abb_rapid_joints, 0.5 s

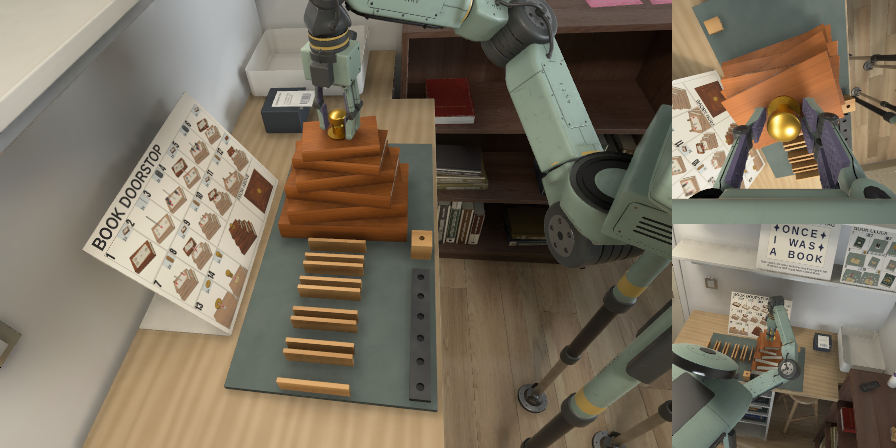R joints 45 119 -67 88 -60 111 133, 681 59 1112, 0 0 -100, -98 -21 0, 46. Torso joints 609. Base. Camera 266 550 1570, 45 -48 -76, -80 -59 -10
MoveAbsJ [45.0,119.0,-67.0,88.4,-59.6,110.6,133.1], vmax, fine, tool0;
g_MoveTo 46.0;
Set_torso [608.5];
Set_base [0.0,0.0,0.0];

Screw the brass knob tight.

MoveAbsJ [42.3,114.0,-62.7,88.3,-64.0,115.4,73.4], vmax, fine, tool0;
Set_torso [609.3];
Set_base [-0.1,-0.1,0.0];
